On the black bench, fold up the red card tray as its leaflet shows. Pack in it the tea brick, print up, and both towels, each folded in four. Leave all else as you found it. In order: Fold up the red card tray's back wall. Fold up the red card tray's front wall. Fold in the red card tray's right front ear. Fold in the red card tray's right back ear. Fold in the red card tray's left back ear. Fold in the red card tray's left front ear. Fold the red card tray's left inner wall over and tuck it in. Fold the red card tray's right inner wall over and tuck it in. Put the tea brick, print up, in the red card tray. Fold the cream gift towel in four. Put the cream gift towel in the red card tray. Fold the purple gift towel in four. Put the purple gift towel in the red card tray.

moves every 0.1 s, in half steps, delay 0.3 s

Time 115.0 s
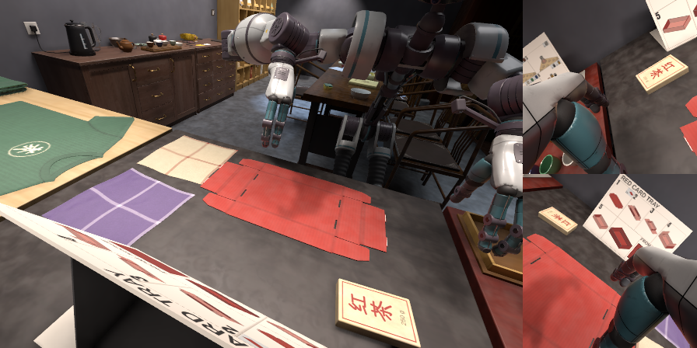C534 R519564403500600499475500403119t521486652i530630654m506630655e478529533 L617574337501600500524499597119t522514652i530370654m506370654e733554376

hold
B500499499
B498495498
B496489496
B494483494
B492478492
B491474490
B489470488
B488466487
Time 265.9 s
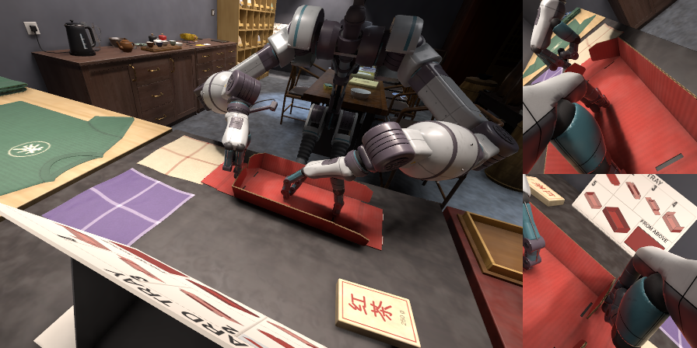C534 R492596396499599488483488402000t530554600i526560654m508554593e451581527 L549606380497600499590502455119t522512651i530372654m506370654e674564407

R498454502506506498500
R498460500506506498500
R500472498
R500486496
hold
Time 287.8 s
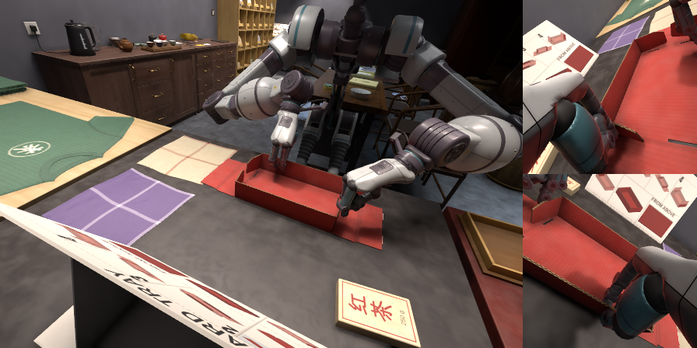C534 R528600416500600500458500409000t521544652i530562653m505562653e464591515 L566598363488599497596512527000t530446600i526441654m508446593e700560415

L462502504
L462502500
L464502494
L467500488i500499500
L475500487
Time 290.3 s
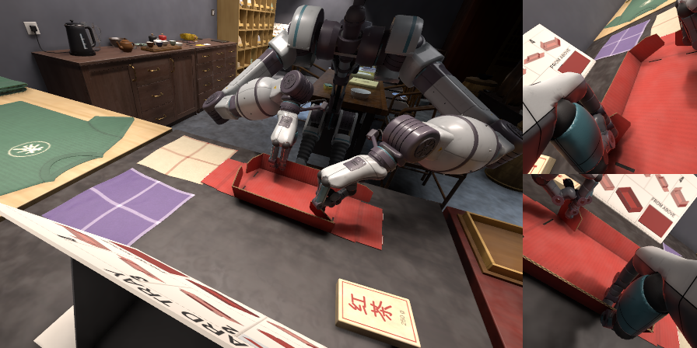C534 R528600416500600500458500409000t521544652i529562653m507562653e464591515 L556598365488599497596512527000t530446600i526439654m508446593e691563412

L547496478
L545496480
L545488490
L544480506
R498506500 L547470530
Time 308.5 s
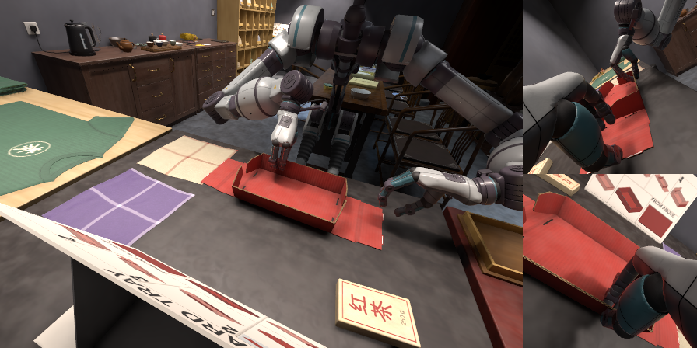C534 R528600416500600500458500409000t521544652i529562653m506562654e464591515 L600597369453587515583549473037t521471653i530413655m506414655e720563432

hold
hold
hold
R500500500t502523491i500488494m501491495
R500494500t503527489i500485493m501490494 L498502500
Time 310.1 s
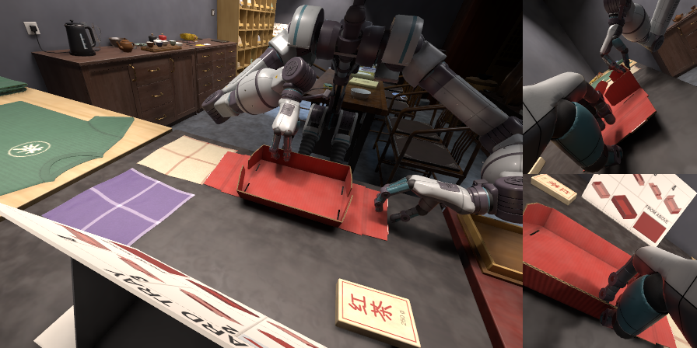C534 R528590416500600501458501409000t521544652i535560653m505562654e464589510 L599601370453587517582550472037t521471653i530413655m506414655e718565431

hold
hold
hold
hold
R502498504
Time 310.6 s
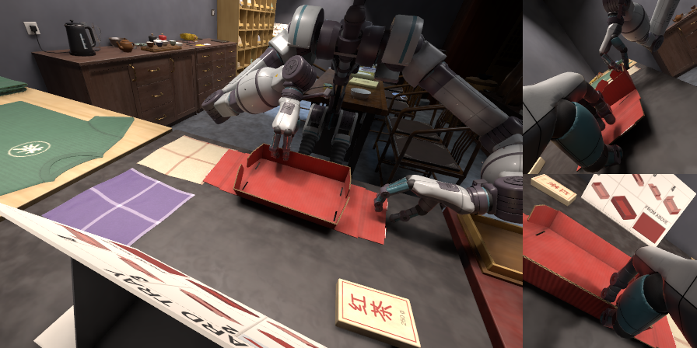C534 R528590416500600501458501409000t522544653i535560653m505562654e464589509 L599601370453587517582550472037t521471653i530413655m506414655e718565432

L502498500
R502498504t504530488i493484492m502487493
hold
hold
hold
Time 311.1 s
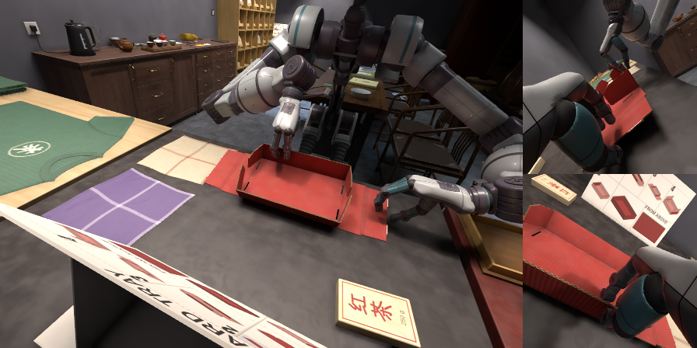C534 R528589417500600501458501409000t521544653i534560653m504562654e464589509 L599600370453587517582550472037t521471653i530413655m506414655e719565432

R504500496
R510500492e503496488 L498500502
R514502491t506530488i498483491m504487492 L498500504
R516502491
R514504493 L500500502
R510508492 L498498502
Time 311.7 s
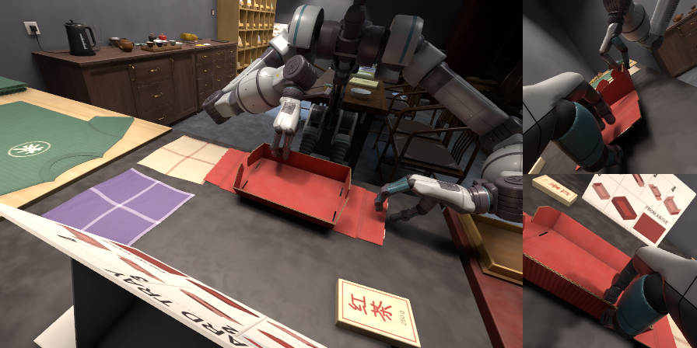C534 R529589416500600501458501409000t520544652i531561654m503561654e464588508 L599600370453587517582550472037t521471653i530413655m506414655e719565432

R506514494
R506520496 L496498504t501499500
R504522498
R502522500 L496498502
R500520500 L496498502
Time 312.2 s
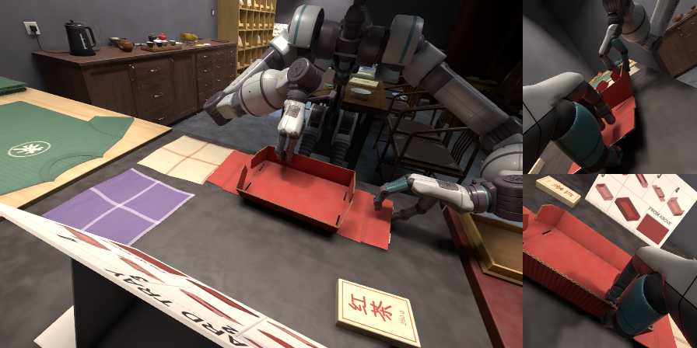C534 R532591414500600501458501409000t520544652i528561653m505561654e466590507 L599600370453587517582550472038t521472653i530413655m506414655e719565432

R500520500 Lt501498500
R500518500 L496500502
R500516500 L496498502
R500514500
R500512500 Lt501497499
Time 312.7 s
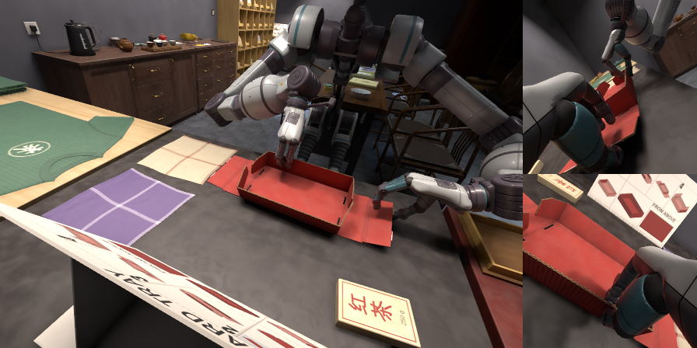C534 R533597414500600501458501409000t520544652i528561653m505561654e467592509 L598600371453587517582550472038t521472654i530413655m506414655e719565432

L498500500
hold
Lt500498500
hold
hold
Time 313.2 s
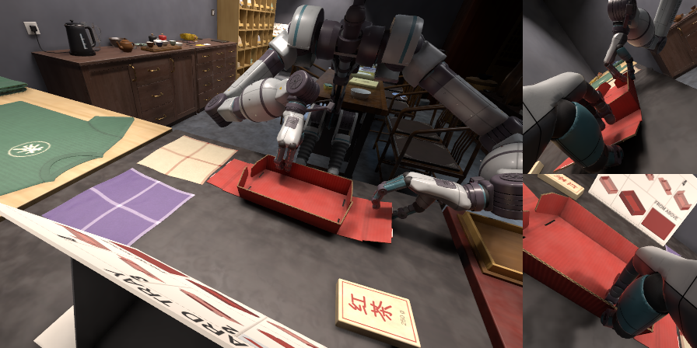C534 R532599414500600500458501409000t520544652i528561653m505561654e467592510 L597600371453587517582550472037t522471653i530413655m506414655e718565431

R500502500
R500506500
R500508500
R500510500
R500510500
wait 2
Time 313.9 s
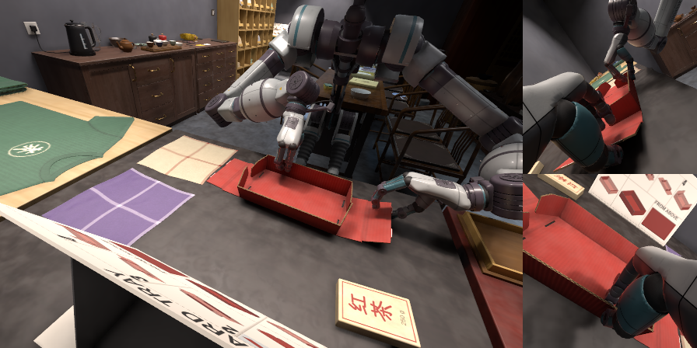C534 R533599414500600500458500409000t520544652i528561653m505561654e467593511 L597600371453587517582550472036t522470653i530413655m506414655e718565432

Lt500499500
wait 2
R500512500 L498494502500502500500
L494486504
R500510500 L490478506500502502500
L486474505502502502500
L482474505502504502500e492494490
L480474505e491492488
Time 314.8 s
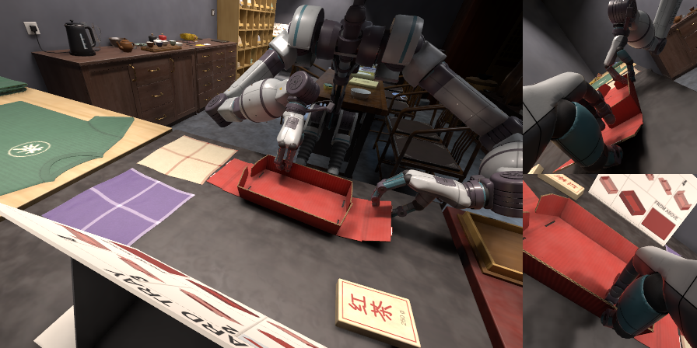C534 R533600414500600500458500409000t520544652i528561653m505561654e467593511 L596597372453586517581550471037t521471653i530413655m506414655e718565431

L478476505500504500500e491494488
L476476505
L474478505
L472478503500502502500t500498499
L472482503500504502500
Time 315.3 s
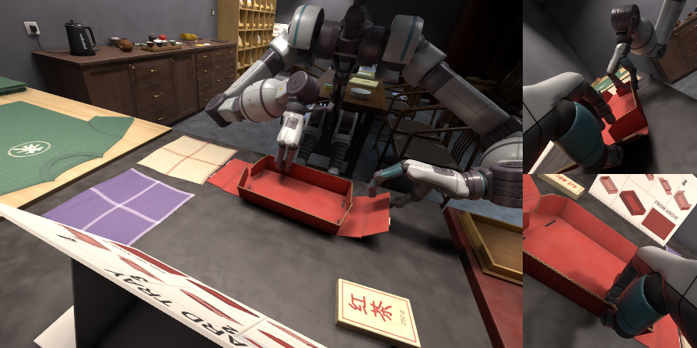C534 R533600414500600500458500409000t520544652i528561653m505561654e467593511 L592591373453586519580551469037t521471653i530413655m506414655e716564428

L472484503500504500500t500497499
L472482501500504500500
L470482501500504500500
L470484501t499498500
L468484502500502500500
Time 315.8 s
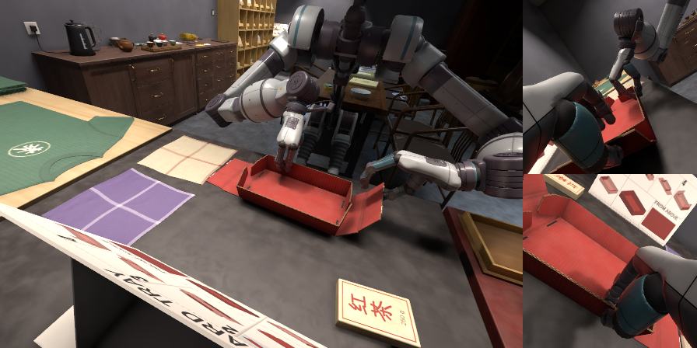C534 R533600414500600500458500409000t520544652i528561653m505561654e467593511 L585586374453586520579551466037t522471653i530413655m506414655e711564425

L468486502500502500500e477496483
L468488500500504500500
L468488500
L468492502
R500512500 L468496502500502500500t499498500
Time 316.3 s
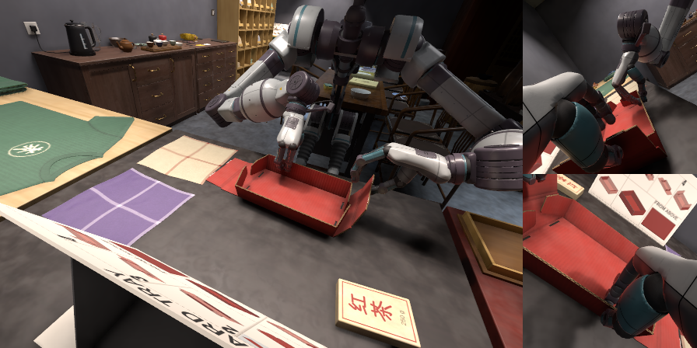C534 R533600414500600500458500409000t520544652i528561653m505561653e467593511 L577581375454586522578551464037t521471653i530413655m506414655e705564421

L468496502
R500510500 L468498504
L472500503
Rt505530488i500483492m502489494 L476502503500502500500
L482500501
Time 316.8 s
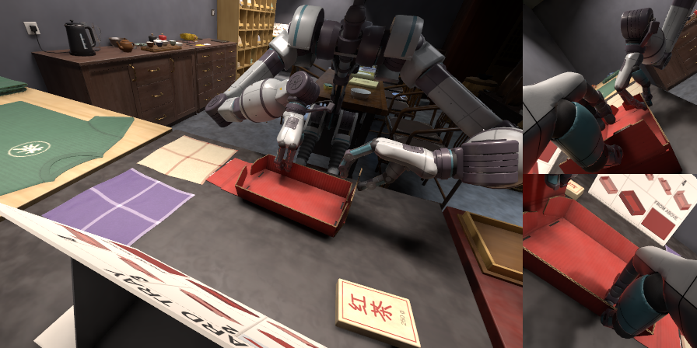C534 R533600414500600500458500409000t521544652i528561653m505561653e467593511 L570580376454586522578551463037t521471653i530413655m506414655e699565418

L490500502
Ri496481490
hold
hold
Ri499482491m503489493
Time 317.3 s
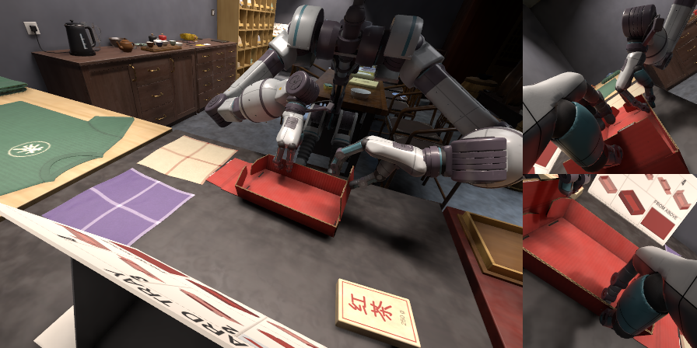C534 R532600414500600500458500409000t522543653i532561653m504560653e467593511 L566580377454586523577551462037t521471653i530413655m506414655e696566417

L500502498t500499500m500499500
L508500492t500503500i500496500m500495500e506494500
Ri501483492m504488493 L519498487500502502500t500505500i500495500m500495500e510492500
L531494479t500506500e512490501
L539496474502504502500t500504500e510494502
Ri503485493 L543496470e510492502
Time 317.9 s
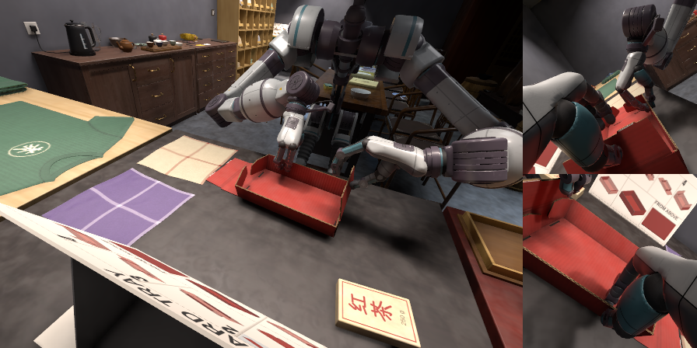C534 R533600414500600500458500409000t520544652i528561653m503560653e467593511 L567580376454586523577551462041t521472653i530411655m506411655e697565417

R498512500 L543498470502504502500t500501500e508492500
L543500470
L545502470502502500500t500499500
R500510500t504530488i502483492 L546506468502500500500
L544506466502500502500t500498500
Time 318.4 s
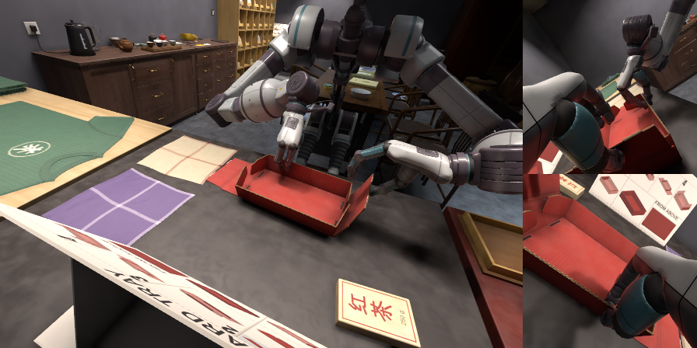C534 R533600414500600500458500409000t521544652i527561653m503560653e467593511 L577578370453585525575553461049t521478653i530408655m506409655e700563417

L544510468502500502500
Ri503485493 L541510470502500502500
L541514472e508494502
L541516474e508492500
Rt503530488i502483492 L539520476500500500500e506496500
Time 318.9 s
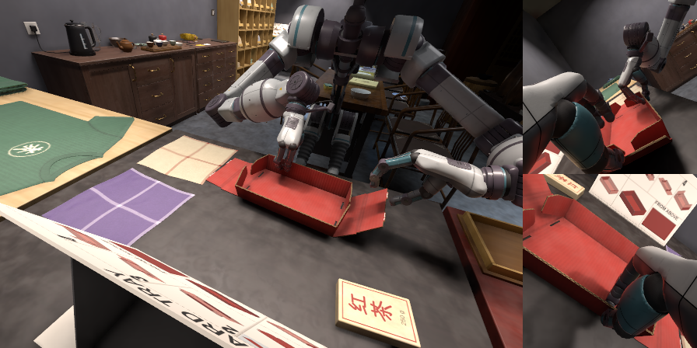C534 R533600414500600500458500409000t520544652i526561653m503560653e467593511 L589580362451583526574555461047t521476653i530408655m506409655e702563419

L535524480e504500500
L527522483
L519516489
L510510494
hold
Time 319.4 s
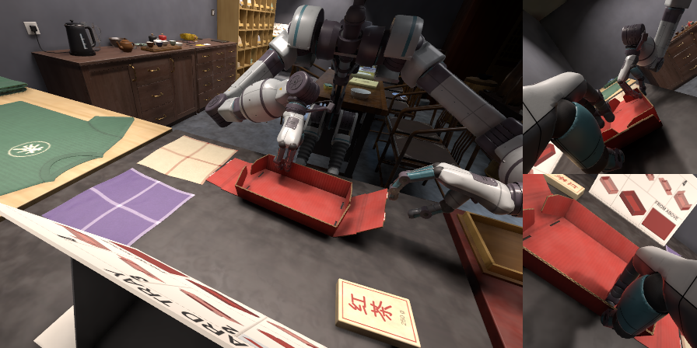C534 R533600414500600500458500409000t520544652i526561653m503560653e467593511 L599584356450583526573556462047t521476653i530408655m506409655e704563419

hold
hold
L498500498
hold
hold
L498502498
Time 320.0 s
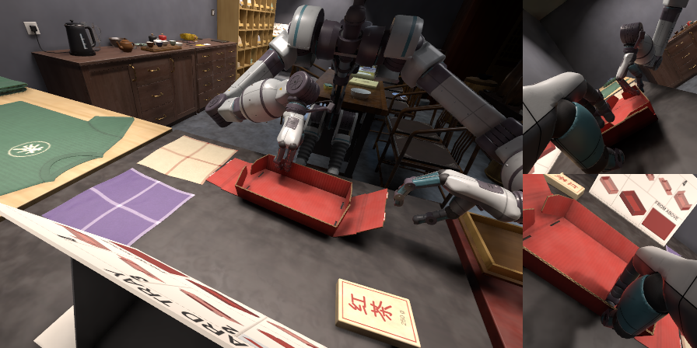C534 R533600414500600500458500409000t520544652i526561653m503560653e467593511 L600586356451583526573556462047t521476653i530408655m506409655e704563419

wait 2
L498500498
Rt502530488m504489494
L498504498
Rm501490495 L500514500
Rm497494497 L500524500
L500530500
Rm501490495 L496532500
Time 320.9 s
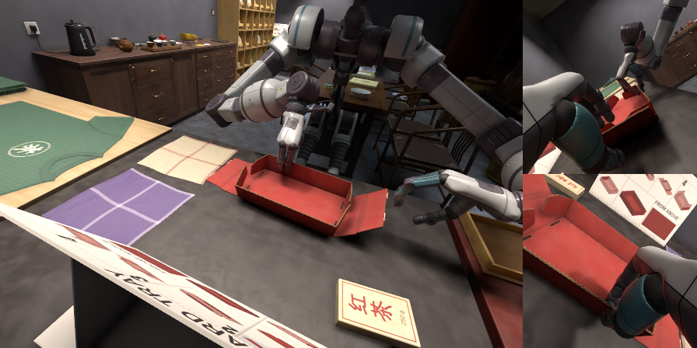C534 R533600414500600500458500409000t520543653i526561653m510561653e467593511 L600586355451583526573556461047t521476653i530408655m506409655e703563419

L490532502
L484526505
L475518511
L471508515e496502500
L469500517e496500498
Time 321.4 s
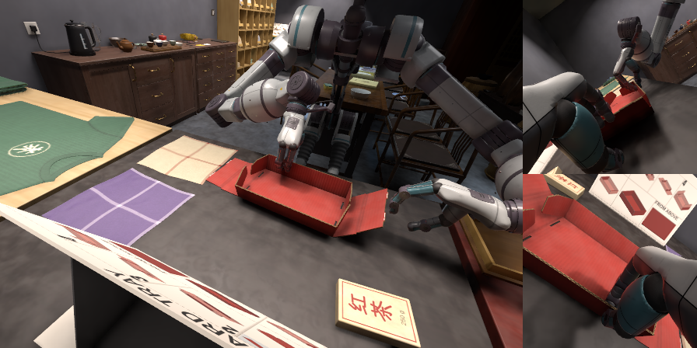C534 R533600414500600500458500409000t519544652i526561653m505561654e467593511 L599593356450583527573556462047t521476653i530408655m506409655e702567420

R498512498 L467498518m500498501e496500498
L463500520m500497501e492504496
L463502520500502496500m500498501e492502496
L463502518
L465498516
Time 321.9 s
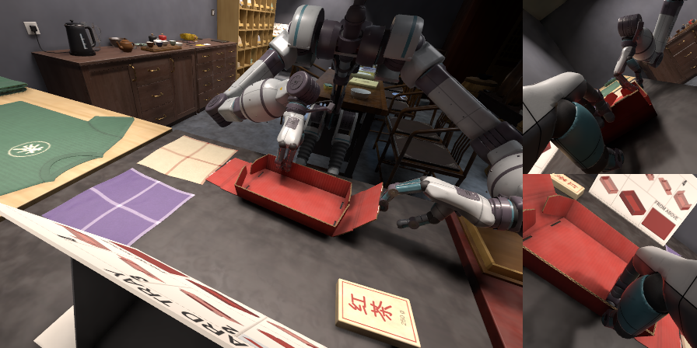C534 R533600414500600500458500409000t519544652i526561653m505561654e467593511 L593591359449582526573557462047t521476653i530408655m506408654e701567420

L467496516m500504500
L467492516
R498510500 L469490515
L469492515
L469496515m500499500
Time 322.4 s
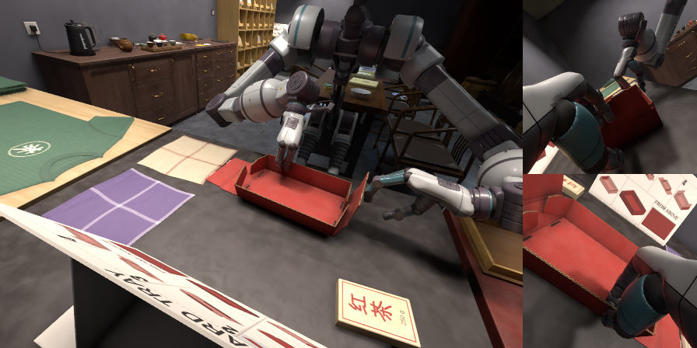C534 R533600414500600500458500409000t519544652i526561653m505561654e467593511 L585590363450583527573556462047t521476653i530408655m506408655e699568419

L469498517
L469500517e492500496
L469504515
L469508515m500498500
L469514517i500499500
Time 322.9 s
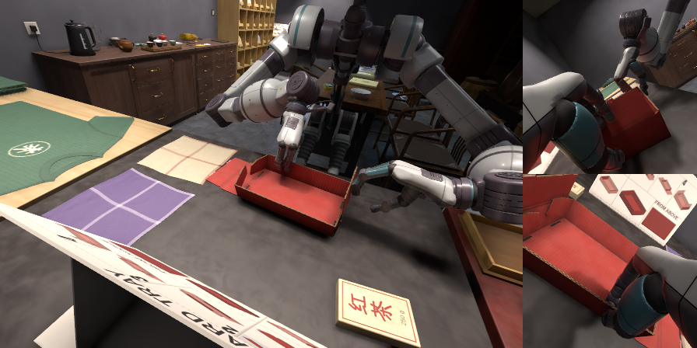C534 R533600414500600500458500409000t519544652i526561653m505561654e467593511 L578588368451583527573556461047t521476653i530408655m506410655e697569418

L469518515
L471522513i500496500
Rt504530488i503482492m501491496 L475524513
L479524511i500494501
L484522507
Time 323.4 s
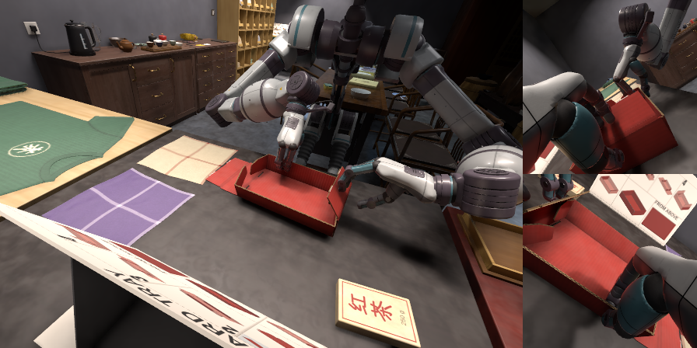C534 R533600414500600500458500409000t519544652i526561653m505561654e467593511 L571590371451583527573556461045t521476653i530412654m506408654e694571418

L490518504i500499500
Li500502500
hold
Lm500497502
hold
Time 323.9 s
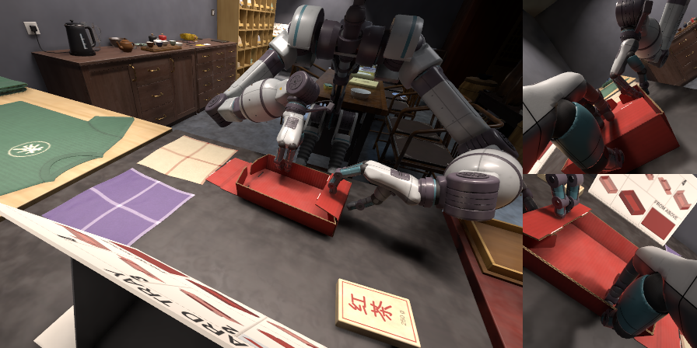C534 R532600414500600500458500409000t520544652i529561653m505560654e467593511 L567594373450583527573556461047t521476653i530406655m506410654e693573419

Lt500498500i500502500m500499501
L500506494498500496500t500494500i500506500m500504500
L500506490496502492500m500505500
L503506488495502488500
L500508490493500486500i500503499m500502499e501474484
L500508492491498484500t501492498i500507498m500504498
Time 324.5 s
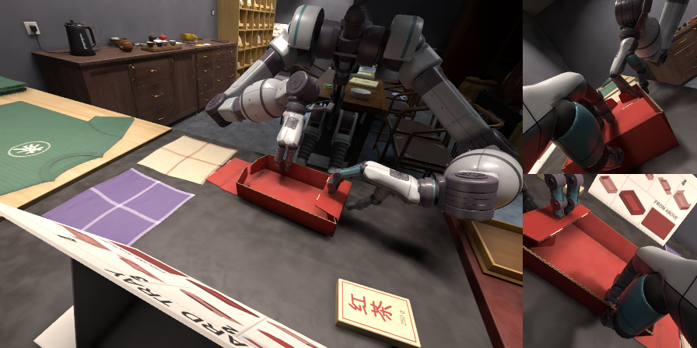C534 R532600414500600500458500409000t520544652i529561653m505560654e467593511 L567594373452584526574555461040t521471653i530412655m506409655e692572418

L500510494491498482500t501485496i500511497m500506498
L498510498493500484500t501483496i500514497m500507499
L498512498493500486500t501490498i500511498m500504500
L498512500495500488500t500498500i500506499m500501500
R502512500 L498512500494500490500t500504501i500501500m500498500
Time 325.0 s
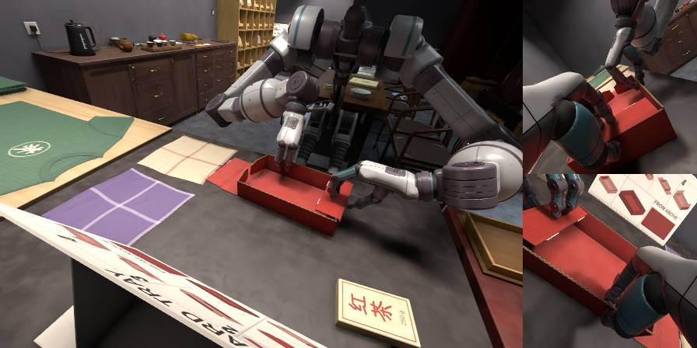C534 R532600414500600500458500409000t520544652i529561654m505561654e467593511 L567595371463590520580543457025t522461651i530417654m506414653e692567415

Lt499505501
hold
Lt500503500i500500501
Lt500505501i500496501m500501501
Lt500505501i500495501
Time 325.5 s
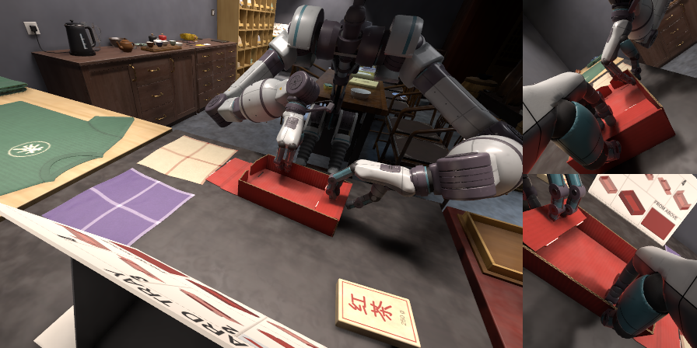C534 R532600414500600500458500409000t520544652i529562654m505561654e467593511 L567595371468593518582537456028t522464652i530418654m506413654e691565414

hold
hold
L500502498500500500500i500501500m500501501
hold
hold
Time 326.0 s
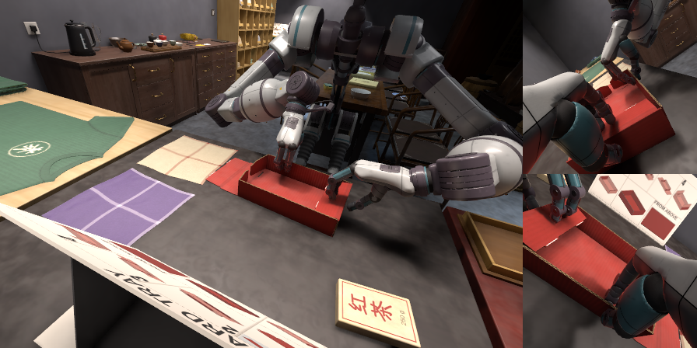C534 R532600414500600500458500409000t520544652i529562654m505561654e467593511 L567595372468593517582537456035t521469653i530413655m506414654e692565414

Rt504530488i500482491m502491495
hold
Li500501500
L500506498500500498500t500499500
L500508498498500496500t500494499i500504499m500502499
L498512498496500492500
L498514498494500490500
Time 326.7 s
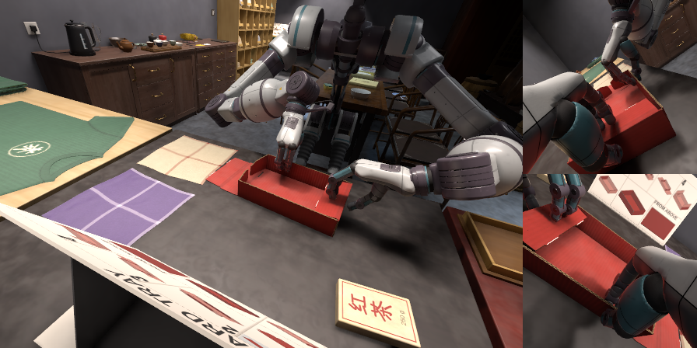C534 R532600414500600500458500409000t520544652i529562653m506561654e467593511 L567595372467593518582537456034t521470653i530415655m506414654e692565414

L498516498495500488500
L498516498495500488500
L498520498495500488500
L500502496500500500500
hold
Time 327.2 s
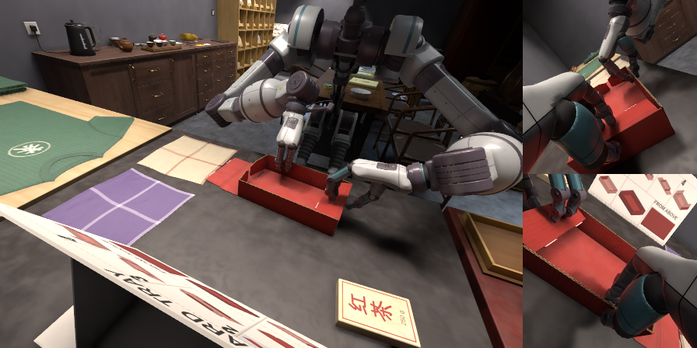C534 R532600414500600500458500409000t520544652i529562654m506561654e467593511 L567595372473595515584531455028t522464652i530417654m506415653e690563412

hold
L500506498500500500500
hold
hold
L504506496500500502500
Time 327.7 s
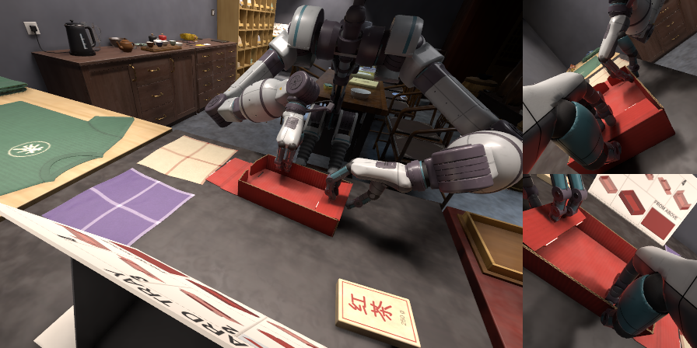C534 R532600414500600500458500409000t520544652i529562654m506561654e467593511 L567595372473595515584531454027t522464652i530417654m506416653e690563412

L508506494502500504500
L512506491504498506500
L515506489506498508500
L515508489506500510500
L515508489507500512500m500501500
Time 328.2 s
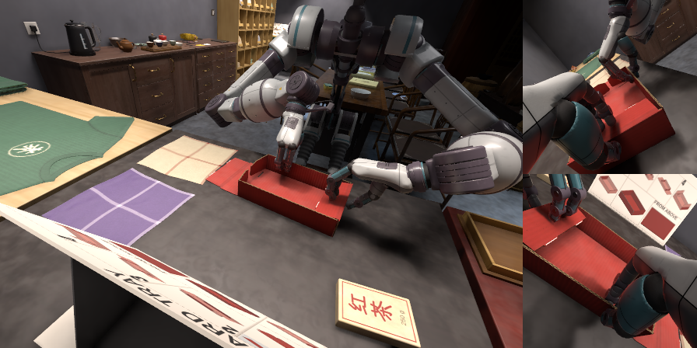C534 R532600414500600500458500409000t520544652i529562653m506561654e467593511 L568595371470594516583534455027t522464652i530417654m506416654e691564413

L515508489506500510500
L512508491504500506500
L508508494502500502500
Rt505529488i500481491
hold
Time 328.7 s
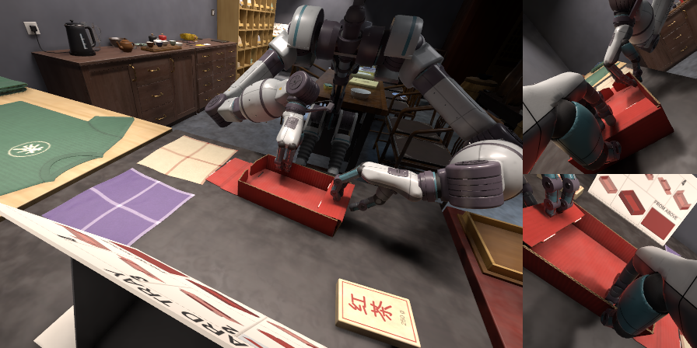C534 R532600414500600500458500409000t520544652i529562654m506561654e467593511 L570595370462590520579543457028t522464652i530416654m506414654e693568416

L500502498500500500500
hold
hold
hold
hold
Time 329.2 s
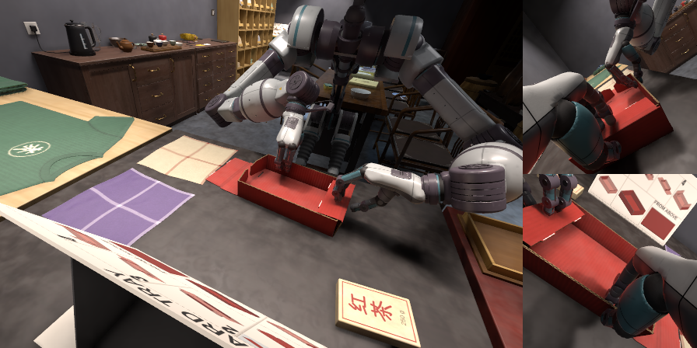C534 R532600414500600500458500409000t520544652i528562654m506561654e467593511 L570595370460589521579545458027t522464652i530417654m506414654e693568416

L504504496t500504501i500499501m500502501
L506506494500500500500
L510506492
L510508492502500500500
L512508493502500500500m500504499
L510508492502500500500m500506498
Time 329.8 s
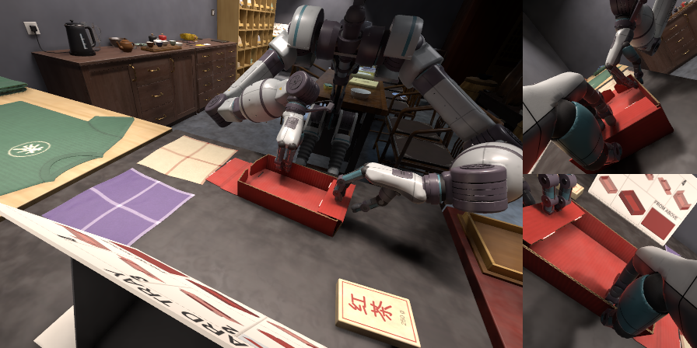C534 R532600414500600500458500409000t521544652i528562654m506561654e467593511 L571595369460589521578545457032t521467653i530416655m506413656e693568416

L510508492
L508508494m500508498
L506508494m500508498
hold
Lm501508497
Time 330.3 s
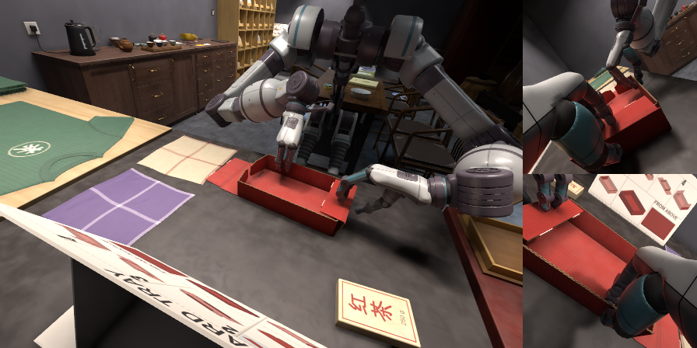C534 R532600414500600500458500409000t521544652i528562654m506561654e467593511 L572594368459588522578547458032t521468653i530416655m505413655e694569416

Lm501509497
hold
L502510498
L500512500502500500500
L496514500
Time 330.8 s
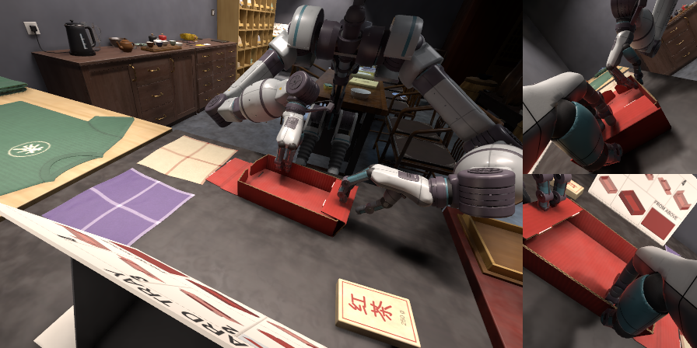C534 R532600414500600500458500409000t521544652i528562654m506561654e467593511 L573594368459588522578547458031t521468653i530416655m506416654e694568416

L494516502502500500500
L492516504m500505500
L490518504
L490520506500500496500m500502501
L488522505m500499502
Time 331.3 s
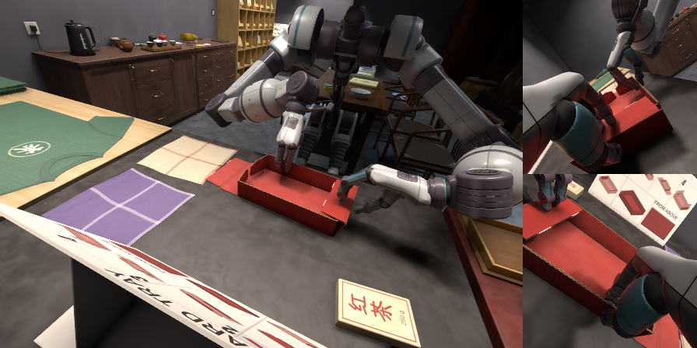C534 R532600414500600500458500409000t521544652i528562654m506561654e467593511 L571594369457587523577549458029t521468653i530416655m506420652e693570417

L502502496500500500500m500497504
L504502494m500495505
Lm500494504
Lm500496502
Lm500497501
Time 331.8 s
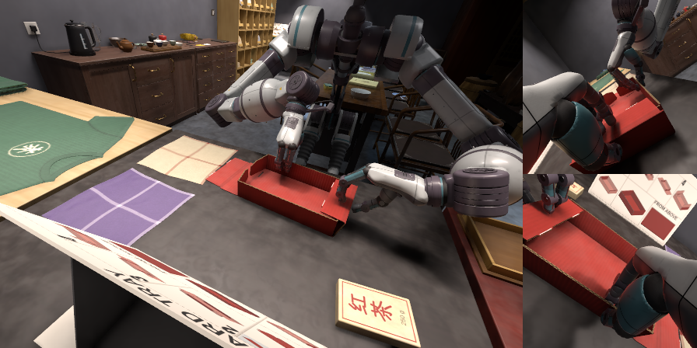C534 R532600414500600500458500409000t521544652i528562654m506561654e467593511 L571594369456587522576549458029t521468653i530416655m506419655e693570417

Lm499497501
Lm499498500
hold
Lm500500499
hold
